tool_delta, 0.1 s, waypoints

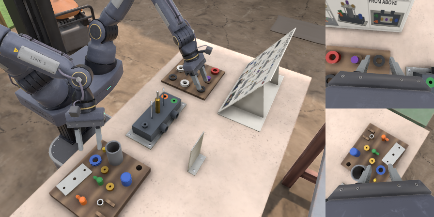R -226 681 463, 5 86 -50, -100 0 -9, 48. L 183 746 847, 42 87 -27, -54 0 -84, 55. Base. Camera 806, 1 73 68, 100 -1 0

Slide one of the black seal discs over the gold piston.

R500500500499500501501 L493499515500500499500 B500500500
